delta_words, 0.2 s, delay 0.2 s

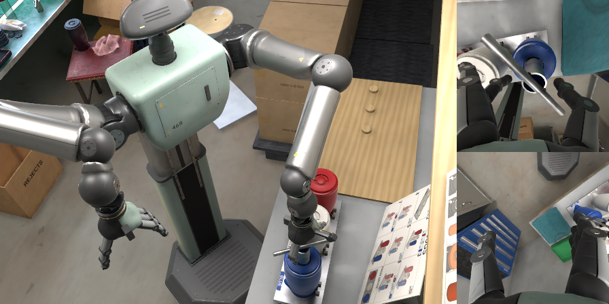R -342 933 525, -1 100 1, 79 0 62, 126, tips 0 -75 145, 23 74 147, 0 74 147, -23 74 147. L 63 1233 649, 0 100 0, -52 0 -85, 72, tips 0 46 145, 23 -96 135, 0 -44 146, -23 -103 129. Base. Camera 2300, -10 76 64, 99 12 0

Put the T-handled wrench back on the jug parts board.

R right 0 tipaway 0i500500500m500500500r500500500 L right 1 near 2 tipaway 0 close 18t500490500i500493494m500510500r500501501 B500500500
